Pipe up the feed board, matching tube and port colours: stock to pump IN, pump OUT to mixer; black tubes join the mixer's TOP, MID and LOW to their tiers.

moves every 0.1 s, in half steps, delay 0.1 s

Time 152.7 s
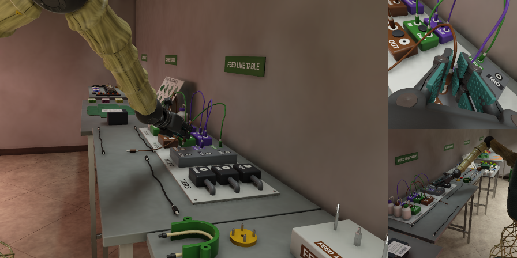C513 R495568536548544576585500447012e440469400

R498502503
hold
hold
hold
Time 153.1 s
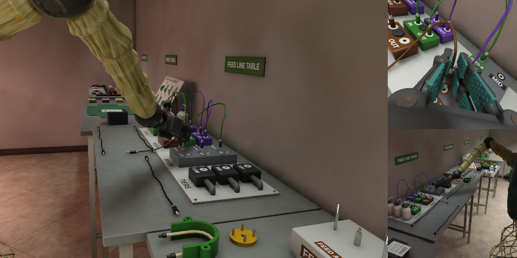C513 R495568536548543576585500447012e440470400

hold
R499504504
R503510507
R500512503
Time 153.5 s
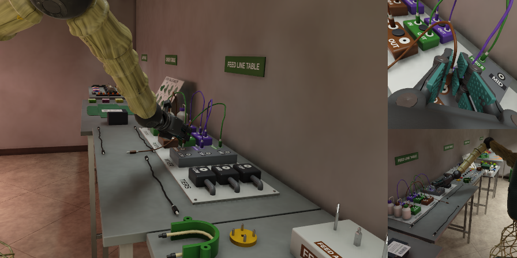C513 R495569537548544576585500447012e441471401

R498510499
R495508496
R495508496
R493508493496500502500
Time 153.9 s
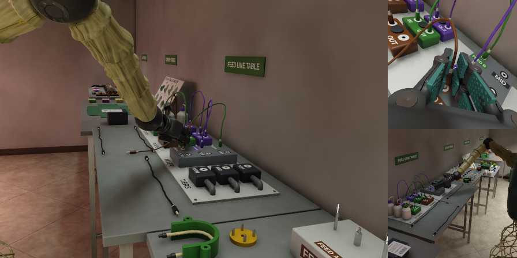C513 R495571537548543576585500447012e441472401

R493506490495500504500
R491506489494500505500
R491506489494500505500
R491506489492498504508
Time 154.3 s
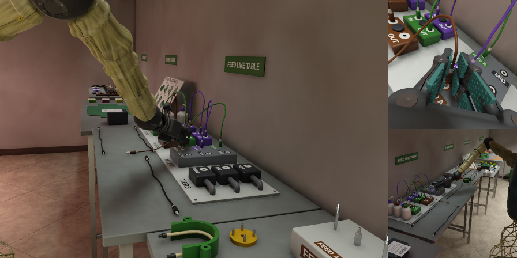C513 R494571535547546575585500447012e440469401

R491508489
R495508494495500504500
R499506502
R500506503
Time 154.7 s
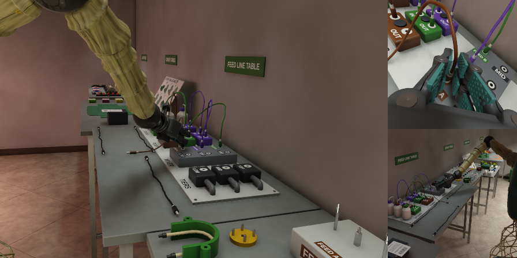C513 R493571534546549574585500447012e440466402

R500506503500500500500
hold
hold
R502506504
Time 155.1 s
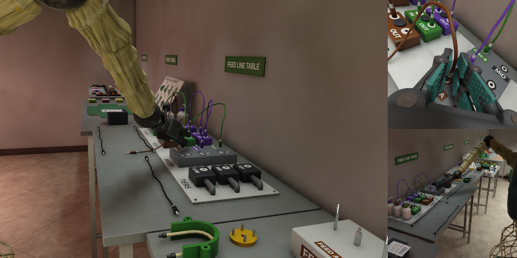C513 R493571534546549574585500447012e440466402

R503506507
R502506504
R499508502
R498508499500500500490
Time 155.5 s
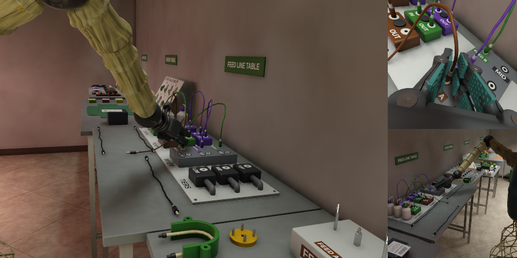C513 R494572534546549574585500447012e440466403

hold
hold
hold
hold
